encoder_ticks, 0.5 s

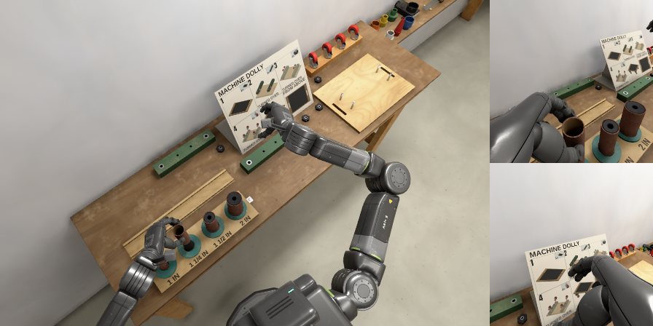R joints 112 59 -76 103 -122 81 -87, 590 -309 310, 49 30 -82, 71 -68 17, 74, tips 15 2 124, 24 91 125, 6 91 125, -10 40 66, -22 39 60. L joints 93 59 -69 124 -103 56 -111, 462 98 204, 1 -56 -83, -98 18 -13, 31, tips 14 -22 124, 24 -68 125, 6 -68 126, -10 -43 56, -22 -42 51. Torso joints 232. Base. Camera 99 62 1200, 40 -24 -89, -55 -83 -3
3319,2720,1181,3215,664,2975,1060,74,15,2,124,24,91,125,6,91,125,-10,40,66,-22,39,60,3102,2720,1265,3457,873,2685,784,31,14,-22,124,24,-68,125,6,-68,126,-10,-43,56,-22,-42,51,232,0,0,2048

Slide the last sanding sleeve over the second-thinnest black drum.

3319,2720,1181,3215,664,2975,1061,75,15,2,124,24,91,125,6,91,125,-10,40,66,-21,39,60,2981,2742,1221,3485,732,2594,808,16,15,-34,121,24,-62,124,6,-62,123,-10,-44,56,-22,-42,51,232,0,0,2048
